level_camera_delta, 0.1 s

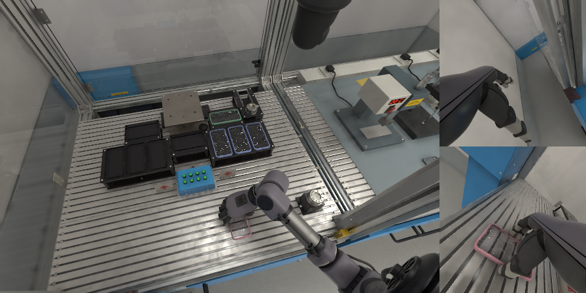R 62 766 214, 0 100 0, -97 0 -23, 67, tips 15 5 125, 24 87 126, 5 88 125, -14 87 122, -36 87 109. L -661 331 -165, -6 100 0, 49 3 -87, 96, tips 15 12 123, 26 -105 124, 5 -106 125, -16 -106 122, -40 -102 103. Base. Camera 1581, 0 83 56, 100 0 0

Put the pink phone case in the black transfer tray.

R500502500500500500484t501513500i500495500m500498500r500499500l501497500 L500500500 B500500500
